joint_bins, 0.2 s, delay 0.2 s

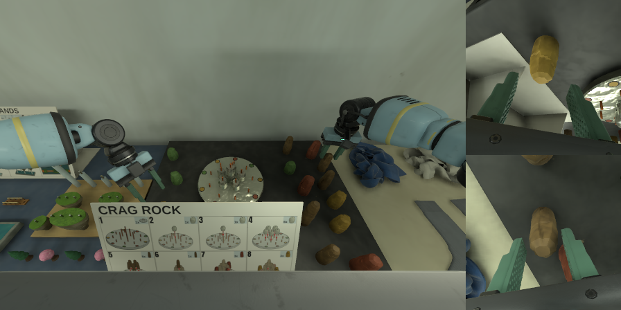R joints 101 41 -103 59 -84 75 -153, 591 -387 85, 1 0 -100, 16 99 0, 42. L joints 111 54 -117 98 123 -71 83, 408 255 109, -32 -38 -87, 78 -63 -1, 56. Torso joints 492. Base. Head 0 46. Camera 128 0 567, 70 0 -72, 0 -100 0

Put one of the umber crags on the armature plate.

128 128 128 128 128 128 128 97 128 128 128 128 128 128 128 131 128 128 128 128 128 128
